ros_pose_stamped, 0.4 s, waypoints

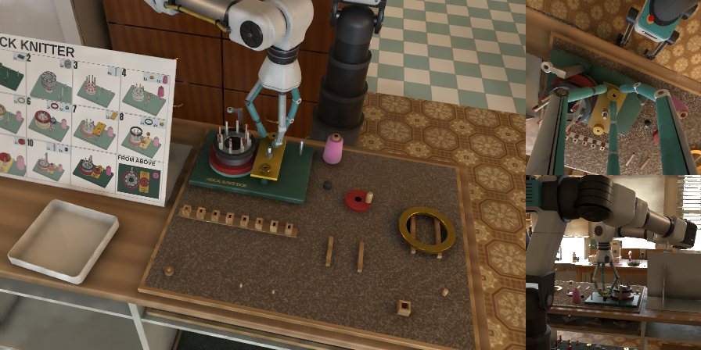R 425 -130 872, 1 -2 -100, 11 99 -2, 30, tips 0 -21 199, 18 10 199, -19 11 199. Base. Camera 1214 7 1583, -68 -13 -72, -23 97 4
pose: {position: {x: 0.4249, y: -0.1304, z: 0.8715}, orientation: {x: 0.054, y: 0.998, z: -0.011, w: 0.007}}
gripper: {position: 0.0298}
thumb: {thumb_x: 0.0000, thumb_y: -0.0215, thumb_z: 0.1992}
index: {index_x: 0.0182, index_y: 0.0103, index_z: 0.1995}
middle: {middle_x: -0.0187, middle_y: 0.0106, middle_z: 0.1995}
base: {forward: 0.0000, left: 0.0000, turn_left: 0.000}

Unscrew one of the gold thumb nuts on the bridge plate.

pose: {position: {x: 0.4249, y: -0.1302, z: 0.8715}, orientation: {x: 0.009, y: 1.000, z: -0.010, w: 0.007}}
gripper: {position: 0.0213}
thumb: {thumb_x: 0.0000, thumb_y: -0.0172, thumb_z: 0.1992}
index: {index_x: 0.0140, index_y: 0.0082, index_z: 0.1995}
middle: {middle_x: -0.0146, middle_y: 0.0085, middle_z: 0.1995}
base: {forward: 0.0000, left: 0.0004, turn_left: 0.000}
